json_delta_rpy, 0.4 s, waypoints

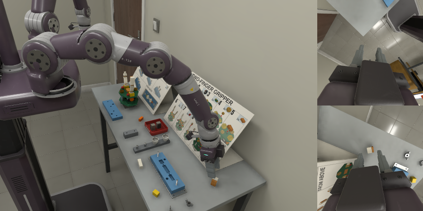R 544 -469 75, 17 -25 -95, -83 -55 0, 43. L 263 402 273, 1 0 -100, -80 -60 -1, 38. Base. Camera 73 -864 715, 40 74 -54, 90 -44 6

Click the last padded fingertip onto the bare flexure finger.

{"right": {"position": {"x": 6.9, "y": -10.9, "z": -41.3}, "rotation": {"roll": 0.1, "pitch": 0.2, "yaw": -0.6}}, "left": {"position": {"x": 0.0, "y": 0.1, "z": -0.2}}, "base": {"forward": 0.1, "left": 0.0, "turn_left": 0.0}}
